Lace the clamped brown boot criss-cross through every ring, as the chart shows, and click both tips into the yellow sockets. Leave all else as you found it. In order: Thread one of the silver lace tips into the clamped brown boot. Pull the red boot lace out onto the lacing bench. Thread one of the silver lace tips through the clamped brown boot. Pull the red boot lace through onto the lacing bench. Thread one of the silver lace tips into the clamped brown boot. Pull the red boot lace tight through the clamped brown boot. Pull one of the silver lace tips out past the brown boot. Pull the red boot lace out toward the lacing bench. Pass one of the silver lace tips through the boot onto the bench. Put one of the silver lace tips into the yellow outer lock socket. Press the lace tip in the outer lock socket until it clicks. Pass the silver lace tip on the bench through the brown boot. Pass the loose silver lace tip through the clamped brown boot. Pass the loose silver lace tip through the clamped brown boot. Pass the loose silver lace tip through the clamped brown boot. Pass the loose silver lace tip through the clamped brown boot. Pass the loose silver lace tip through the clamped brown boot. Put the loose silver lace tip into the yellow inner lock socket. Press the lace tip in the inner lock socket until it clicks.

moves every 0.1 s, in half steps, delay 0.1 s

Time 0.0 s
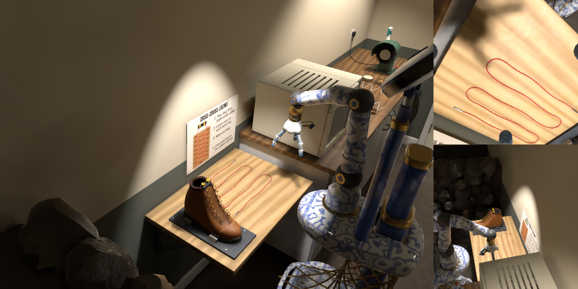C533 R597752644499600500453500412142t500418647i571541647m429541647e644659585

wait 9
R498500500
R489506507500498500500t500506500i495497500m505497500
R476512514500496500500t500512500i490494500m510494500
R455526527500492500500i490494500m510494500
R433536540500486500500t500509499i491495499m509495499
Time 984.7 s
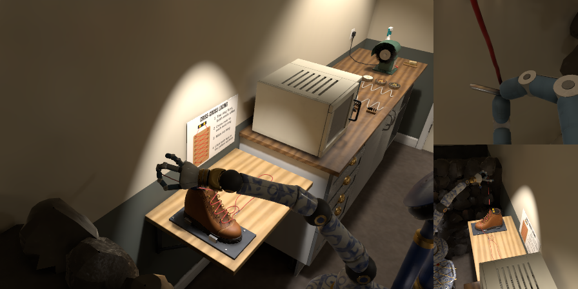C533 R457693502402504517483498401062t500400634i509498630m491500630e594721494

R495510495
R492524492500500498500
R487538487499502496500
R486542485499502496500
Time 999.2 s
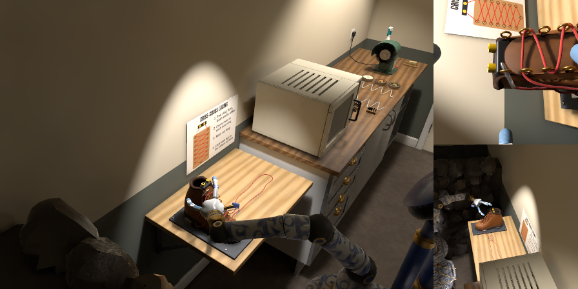C533 R500752542481520596474593475141t500421647i568539646m432539647e592724477

R503498495511498469500
R503498497510500471500
R503498497510500473500
R503498497509500475500
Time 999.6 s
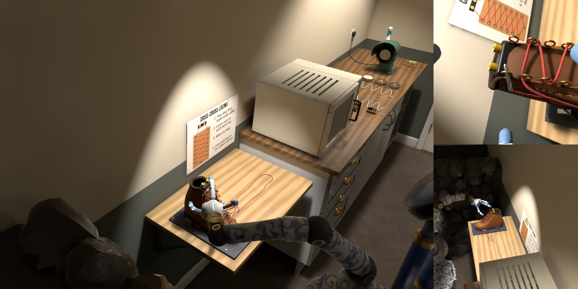C533 R501752541484517597495598483141t500421647i568539646m432539647e591725476

R503498497509500475500
R501498498507500478500
R501500498506500482500
R501498498504500491500
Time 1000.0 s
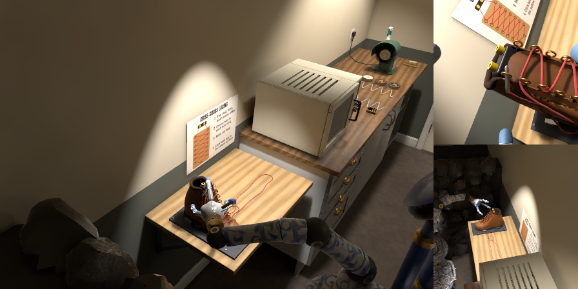C533 R502751541486513598512599488141t500421647i568539646m432539647e590726475

hold
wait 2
Rt500503501i493496502m505497502
Rt500514504i490494503m510494503
Rt500514504i490494503m510494503
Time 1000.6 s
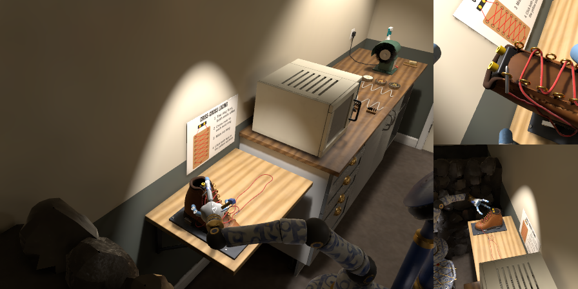C533 R502751541486512598515598490139t500422647i567539647m433539647e590727475

Rt500515504i490494503m510494503
Rt500515503i490494502m510494502
Rt500515502i490494502m510494502
Rt500515501i490494501m510494501
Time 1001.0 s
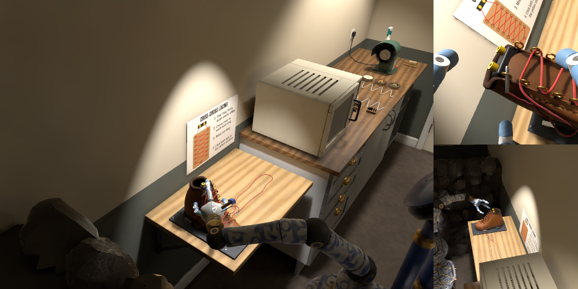C533 R502751541486512598515598490109t500439652i555532650m445532651e590727475

Rt500515501i490494501m510494501
Rt500515499i490494500m510494500
Rt500515499i490494500m510494500
Rt500516497i490494499m509495499
